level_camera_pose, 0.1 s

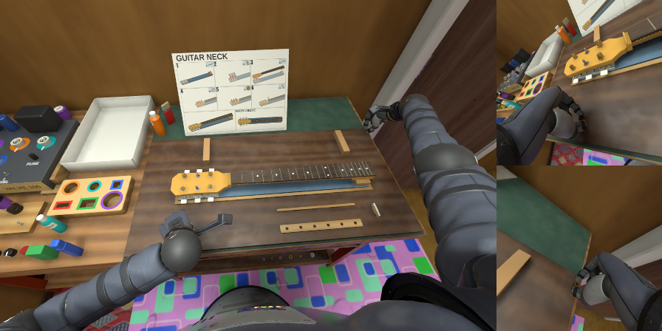R 479 607 621, 0 100 0, -1 0 100, 1, tips 15 35 124, 17 57 126, 7 44 67, -10 40 60, -21 40 54. L -168 608 201, 0 100 0, 55 0 -84, 0, tips 15 -36 124, 16 -58 125, 7 -44 68, -10 -40 60, -21 -40 54. Base. Head -9 54. Camera 1492, 0 81 59, 100 0 0
R620652405500600500499500600001t500500500i500500500m500500500r500500500l500500500 L458652300500600500555500416000t500500500i500500500m500500500r500500500l500500500 B500500500 E500500

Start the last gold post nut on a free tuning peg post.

R616648403500600500491500600000t501511496i502488496m500500498r500501498l500500499 L458646303500600500555500417000t501489497i501511496m500500497r500499497l500499498
